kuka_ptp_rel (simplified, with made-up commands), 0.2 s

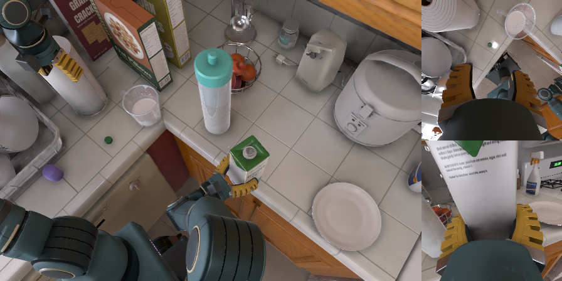R joints -35 55 8 129 44 -99 -22, 499 72 1111, 100 -7 0, -7 -100 0, 63. L joints -38 -28 -53 101 -41 91 21, 281 510 1293, 0 0 -100, 57 -82 0, 60. Torso joints 186. Camera 310 -79 1845, 22 34 -91, 77 -63 -5

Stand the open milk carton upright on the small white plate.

R: PTP_REL {A1 3.60, A2 -2.72, A3 -3.56, A4 2.27, A5 -4.08, A6 1.65, A7 1.56}
R: GRIP(53.2)
L: PTP_REL {A1 0.05, A2 -0.06, A3 0.05, A4 0.02, A5 -0.02, A6 0.02, A7 -0.01}
L: GRIP(58.3)
